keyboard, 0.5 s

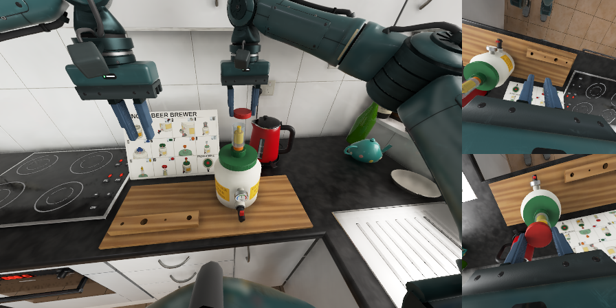R 32 166 414, 0 100 1, -99 0 -10, 50. L -179 153 268, -1 100 0, -99 -1 -11, 21. Base. Camera 533, 0 61 79, 100 0 0

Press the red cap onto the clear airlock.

R> a6 f10 w1 x15
